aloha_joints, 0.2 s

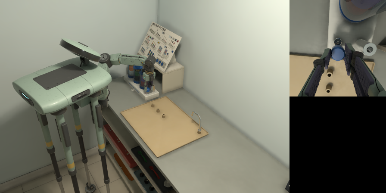R joints -48 110 75 112 -110 -101 33, 649 -60 110, 2 12 -99, 98 -17 0, 30. Torso joints 608. Base. Camera -617 -1264 1243, 59 57 -57, 70 -72 0
[-0.841, 1.913, 1.317, 1.950, -1.918, -1.766, 0.581, 0.25, 0.608, 0.000, 0.000, 0.000]

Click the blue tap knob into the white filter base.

[-0.869, 1.893, 1.323, 1.959, -1.896, -1.764, 0.606, 0.16, 0.608, 0.000, 0.000, 0.000]
